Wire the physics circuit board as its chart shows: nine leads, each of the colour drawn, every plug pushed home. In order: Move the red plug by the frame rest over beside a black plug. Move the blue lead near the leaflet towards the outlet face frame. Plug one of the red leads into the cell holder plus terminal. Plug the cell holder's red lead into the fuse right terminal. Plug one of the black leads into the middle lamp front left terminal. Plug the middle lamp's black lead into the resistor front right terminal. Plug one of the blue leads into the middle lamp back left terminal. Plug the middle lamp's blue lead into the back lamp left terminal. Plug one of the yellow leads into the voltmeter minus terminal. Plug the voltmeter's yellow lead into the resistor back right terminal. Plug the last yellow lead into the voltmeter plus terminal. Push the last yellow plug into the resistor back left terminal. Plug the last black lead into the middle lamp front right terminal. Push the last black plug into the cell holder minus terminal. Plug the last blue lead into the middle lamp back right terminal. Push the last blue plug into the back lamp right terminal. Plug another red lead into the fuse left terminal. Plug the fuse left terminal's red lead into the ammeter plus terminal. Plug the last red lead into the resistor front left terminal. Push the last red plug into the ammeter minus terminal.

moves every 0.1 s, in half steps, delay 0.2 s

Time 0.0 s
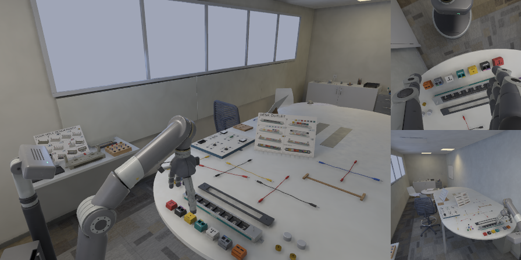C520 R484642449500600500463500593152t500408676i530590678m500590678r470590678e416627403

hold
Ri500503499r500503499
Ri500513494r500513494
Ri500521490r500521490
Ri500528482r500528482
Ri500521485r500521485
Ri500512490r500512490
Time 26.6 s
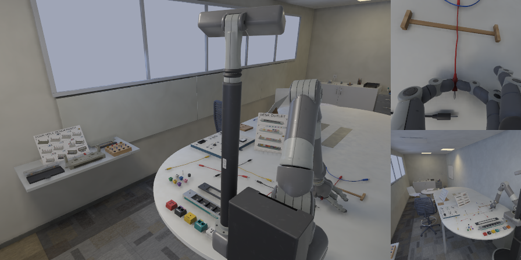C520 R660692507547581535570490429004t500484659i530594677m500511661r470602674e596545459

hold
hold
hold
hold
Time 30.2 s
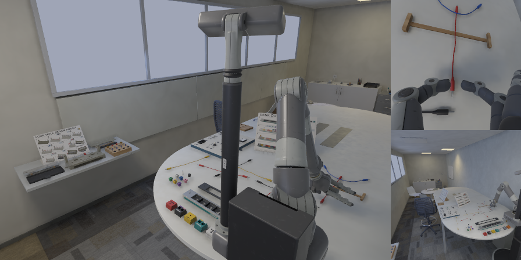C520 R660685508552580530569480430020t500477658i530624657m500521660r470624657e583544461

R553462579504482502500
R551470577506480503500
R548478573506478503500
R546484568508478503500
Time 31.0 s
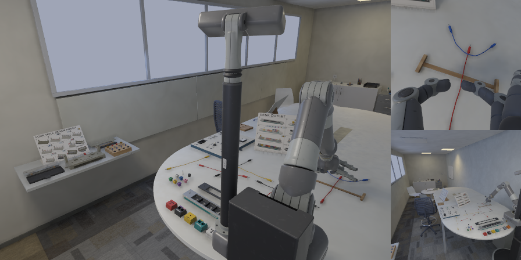C520 R680674540540579545585485450020t500477658i530624657m500521660r470624657e607548456

R553500581512472499500
R557500583514474497500
R559500586516476497500
R558502590514476497500e589608490
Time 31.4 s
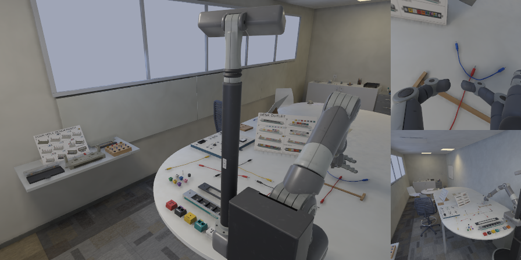C520 R691673557530576558593488466020t500477658i530624657m500521660r470624657e628559452

R558508588514480497500
R546528566512486497500
R527550539510490497500
R511548517
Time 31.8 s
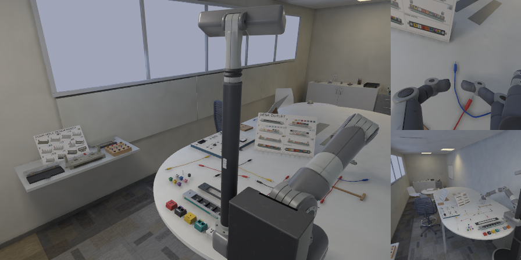C520 R704674577521570568598488482020t500477658i530624657m500521660r470624657e646582452

R504536504
R498518502
hold
hold
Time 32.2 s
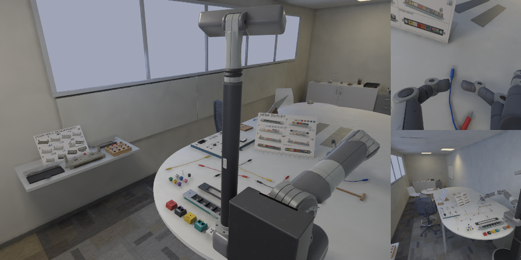C520 R708683582518567572598488486020t500477658i530624657m500521660r470624657e651596454

hold
hold
R501508512
R504516524500502500500
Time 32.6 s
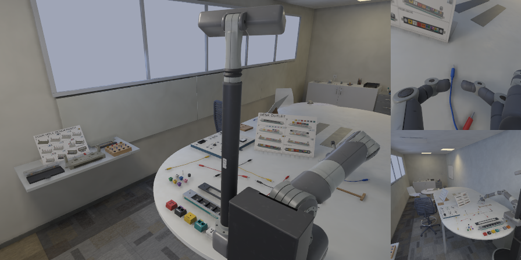C520 R707684582519566572598488486020t500477658i530624657m500521660r470624657e651596454

R503522532498504500500
R505524537498506500500
R503526534500506500500
R503530528500506498500
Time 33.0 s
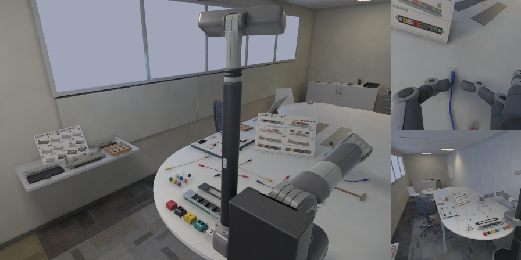C520 R708688588520567572598488484020t500477658i530624657m500521660r470624657e649601459

R502532518
R501528508
R502518500
R500512498t500504500m500496500
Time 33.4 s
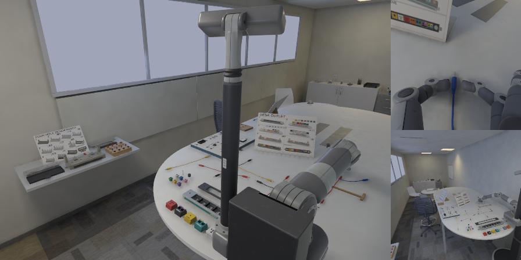C520 R709694593522567571597488481020t500477658i530624657m500521660r470624657e645610466

Rt500505500m500495500
hold
Rt500504500m500495500
Rm500495500
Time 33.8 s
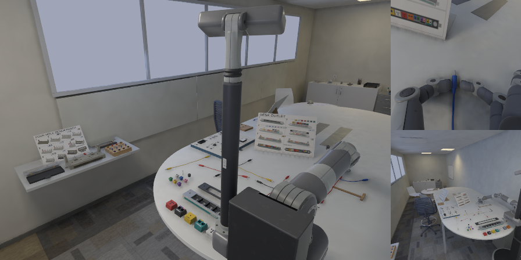C520 R709697593523567571597487481014t500480657i530624657m500517660r470624657e645612467

Rt500503500m500495500
Rt500503500m500495500
Rt500504500m500495500
Rt500499500m500499500
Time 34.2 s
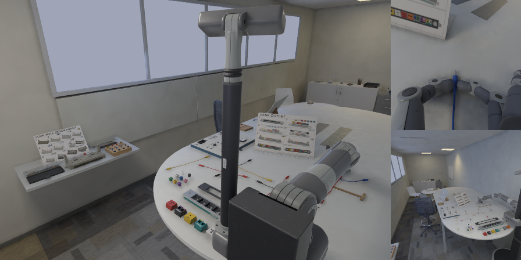C520 R709697593523567571597487481006t500483658i530624657m500512660r470624657e645612467

Rt500505497i500498501m500491494r500497503
Rt500510493i500495505m500482488r500494505
Rt500514491i500492507m500477484r500493506
Ri500492506r500492506
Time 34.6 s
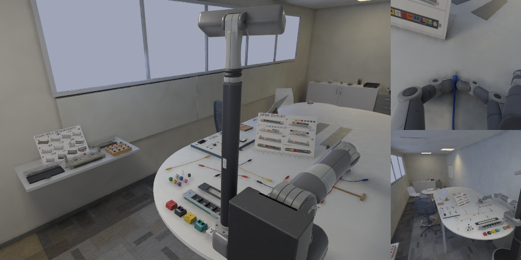C520 R709697593523567571597487481004t500483658i530623659m500511660r470624657e645612467

R498498502t500516490i500492506m500476483r500492506
R498494502i500492506r500492506
R498486502i500492505r500492506
R500480500i500492505r500492505
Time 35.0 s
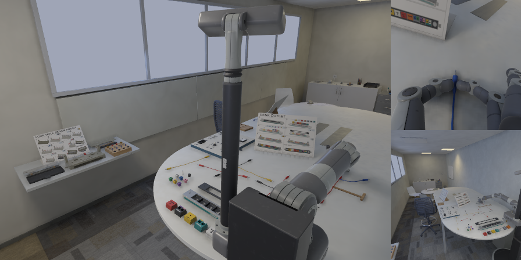C520 R709696593523567571597487481004t500484658i530614666m500511660r470619662e645611467

Rt500514491i500493504m500478485r500492505
R500496498t500511493i500492505m500483489r500492505
Rt500508495i500492505m500488493r500492505
Rr500492505
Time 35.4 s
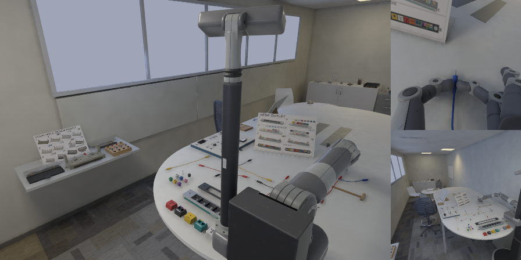C520 R709693593523567571597487481004t500484658i530605671m500511660r470609668e645609467

Ri500498501r500492504
Ri500501499r500492504
Rr500493504
Rt500509494i500500499m500485491r500495503
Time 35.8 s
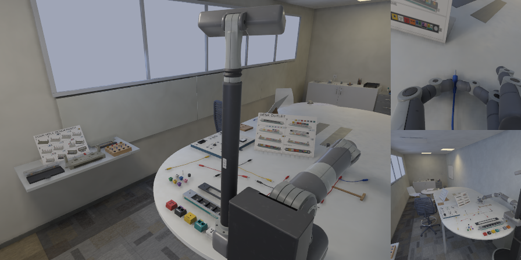C520 R709693593523567571597487481004t500484658i530598675m500511660r470600673e645609466

Rt500511494i500498500m500483490
Rt500512493i500497501m500482489
Rt500513492i500496502m500480487
R500498500t500515490m500477484
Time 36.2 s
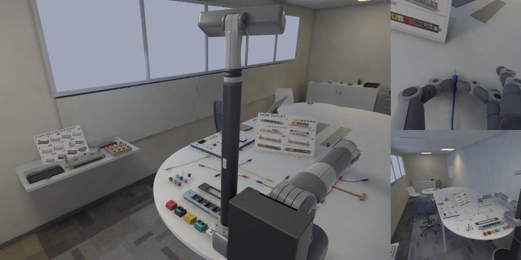C520 R709693593523567571597487481004t500484658i530598675m500511661r470597675e645609466

R500492500t500516490i500498501m500476483
R500482500
R502472498498498498500t500513491i500499500m500479486r500498501
R502462498496496496500t500510494i500497501m500484491r500496501
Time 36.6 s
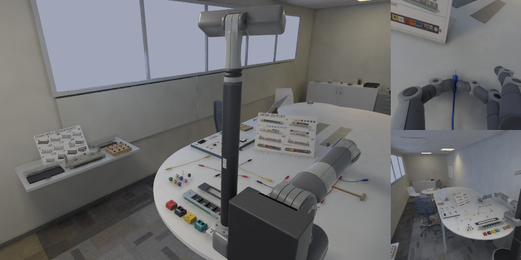C520 R709692593523567571597487481004t500484658i530595676m500511661r470595676e645608466

R500454498495494491500t500508495m500488493
R498444496493492489500i500499500r500499500
R499434494491488487500i500501500
R499424492489486483500r500502499
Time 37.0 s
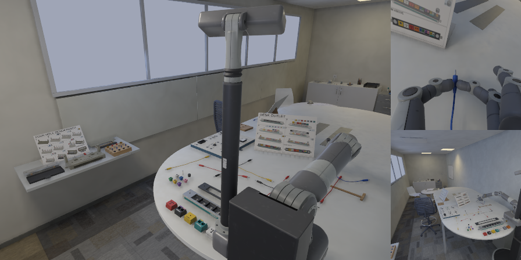C520 R709683593524568570597482485004t500484658i530592677m500511661r470591677e644603466

R499416492486484479500r500502499
R499408492484482476500t500509494i500501499m500485491
R499402488482480476500t500510493m500483489
R497400486480478474500t500512492m500481487r500501500
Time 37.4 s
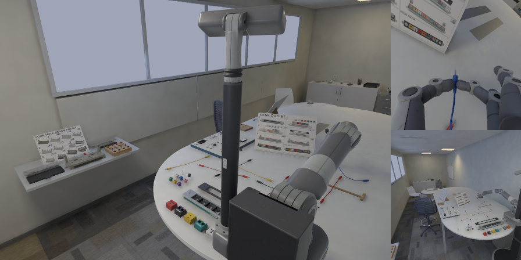C520 R709668591525570567595469496004t500484658i530594677m500511661r470593677e641591465

R493404483478476472500t500513492i500501500m500478486
R485410483476474474500t500515490m500476484
R478416482474472474500m500475483
R470426481474472476500
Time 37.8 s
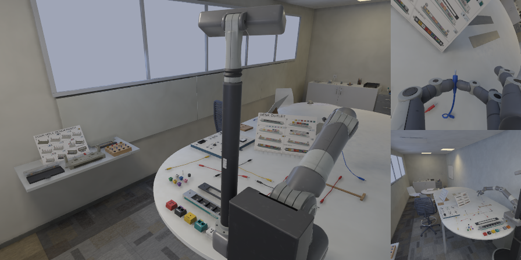C520 R708644587530574560584449521004t500484658i530595676m500511661r470595676e635578464

R458436480474472478500e473460492
R447444481474472478500
R437452480472470479500
R426462479469470483500
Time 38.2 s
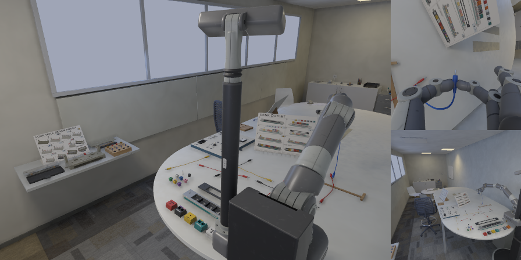C520 R700628583532579552565442548004t500484659i530595676m500511661r470595676e629568462

R416472478469470483500
R407482480469470485500
R399488479469470487500
R395494479467468487500
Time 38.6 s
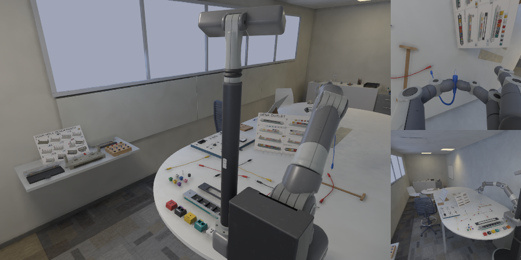C520 R683620578533585542543447573004t500484659i530595676m500511661r470595676e619558460

R393498478467466487500
R395498479469468489500
R396498477469468491500
R398498477469466491500
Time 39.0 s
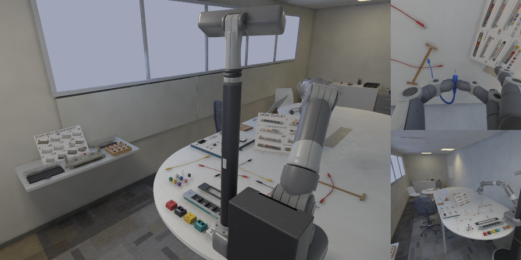C520 R663619573533589532520461590004t500484659i530595676m500511661r470595676e608550458

R400498477469466491500
R400498477468468493500
R402500477468466493500
R404500477470466493500
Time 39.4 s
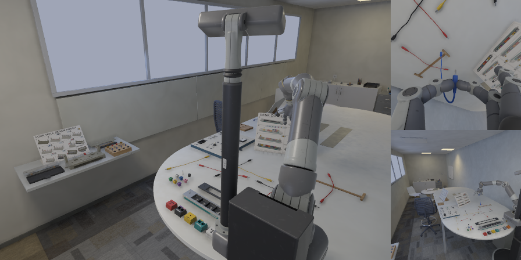C520 R638618567534592518490485598004t500484659i530595676m500511661r470595676e599545458

R404500477470466495500
R404498477470466497500
R407498480470466497500e474506516
R409500480470464497500
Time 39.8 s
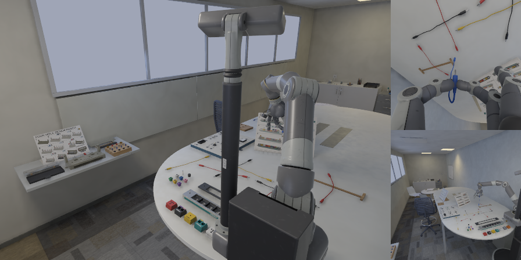C520 R617617561535593506464507593004t500484659i530595676m500511661r470595676e591543458

R411500480470466499500
R423500483474472500500
R459502492486484501500
hold
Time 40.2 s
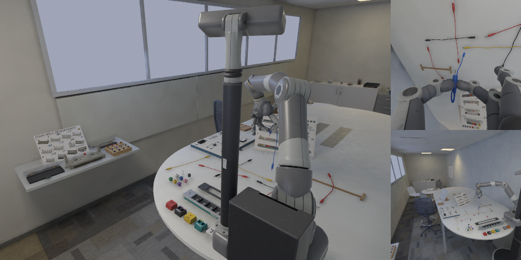C520 R597617557536593496441526576004t500484659i530595676m500511661r470595676e584544461

Ri500499500m500477484
Rt500512492i500498501m500482488r500498501
R486500497496496500500t500508495i500496502m500487492r500496502
R455498490484484501500i500498501m500488493r500498501
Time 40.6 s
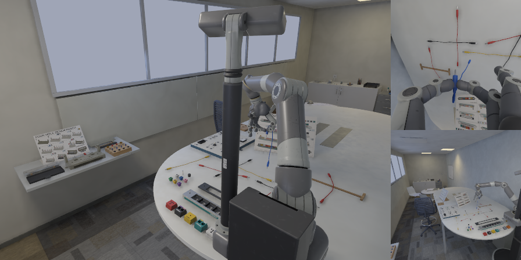C520 R594617556536593494438529573004t500484659i530595676m500511661r470595676e582545463

R427498485474472502500i500500499
R417498487472466502500t500509494i500502499m500486491r500502499
R417498487472466503500t500510493m500484490
R419498485471466505500t500512492m500481488r500502499
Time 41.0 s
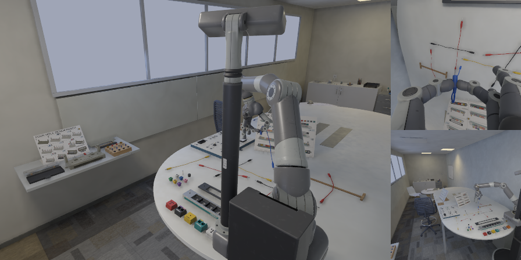C520 R583617554537592487427537558004t500484659i530592677m500511661r470592678e578547465

R425502485469466505500t500513491i500501500m500479486
R431508486469468505500t500515490m500477484
R439516487471468507500t500516489m500476483
R455524484471468507500
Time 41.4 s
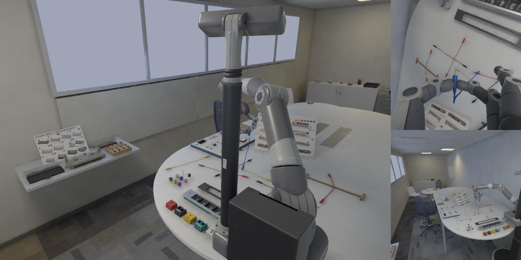C520 R565616550538589476414544527004t500484659i530594677m500511661r470594677e569551471

R470530481469468509500
R484536478469470511500
R498542478471470511500
R514546473471470513500
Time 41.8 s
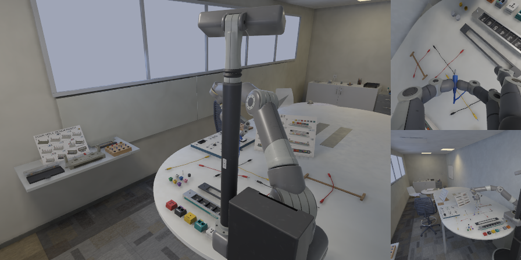C520 R556622546539585466408540494004t500484659i530595677m500511661r470594677e562557476

R529550468471470513500
R545554464471470515500
R558556461471470515500e544500504
R568556460471472515500
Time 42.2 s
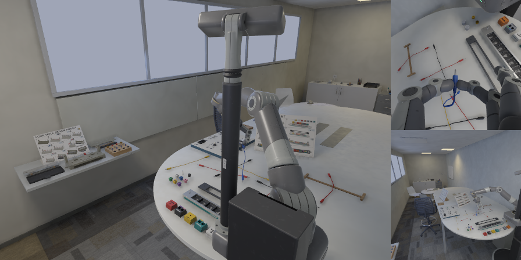C520 R560633540540580457410526464004t500484659i530595677m500511661r470594677e564559478

R574556458470474517500
R574556454472476518500
R575556450476480516500
R575558448479482514500
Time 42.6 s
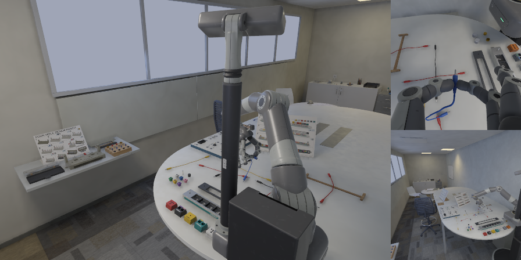C520 R575646530541574447419503442004t500484659i530595677m500511661r470594677e574559479

R573562446481484512500
R569568448485486511500
R563574449489490509500e550512500
R557576451491492507500e550518504
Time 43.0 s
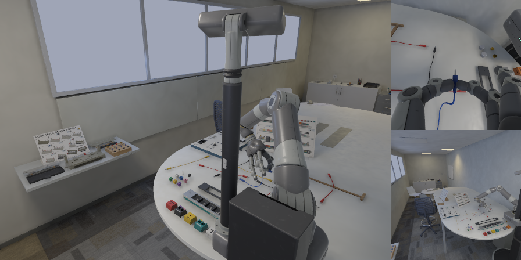C520 R590658520541570441427487433004t500484659i530595677m500511661r470594677e584560478

R552576454493494505500
R544572460496496504500
R533566465
R527560472
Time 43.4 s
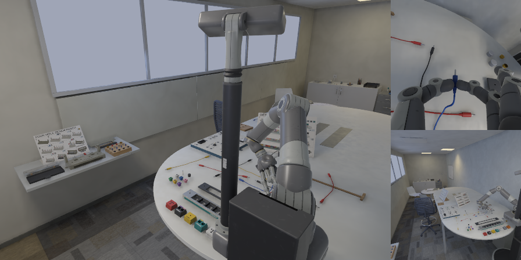C520 R604677508541567438433476430004t500484659i530595677m500511661r470594677e594563479

R522554476
R516544481
R511534489
R507524495t500515490
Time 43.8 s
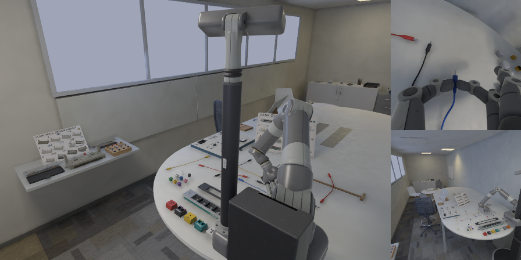C520 R610690501541567438433476430004t500484659i530595677m500511661r470594677e599569481

R502516496t500510494m500485491
Rt500502499m500496498
Rt500499500m500501500
Rt500497500m500503500
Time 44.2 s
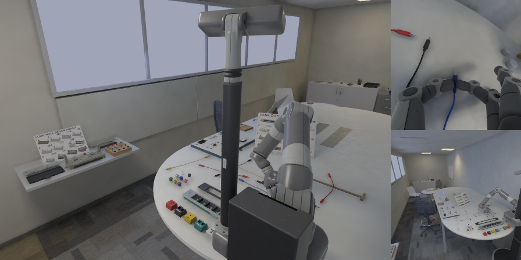C520 R611695500541567438433476429004t500484659i530595677m500511661r470594677e601572482

Rt500496500m500504500
Rt500494500i500504498m500507500r500504498
Rt500495500i500516491m500508500r500516491
Rt500496499i500520488m500506499r500517491
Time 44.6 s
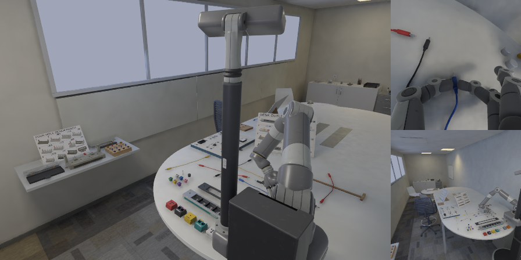C520 R611695500541567439433476429009t500481659i530595677m500514661r470594677e601572482

Rt500498499i500520487r500516490
Ri500515489r500514490
Ri500511492r500513490
Ri500507494r500509493
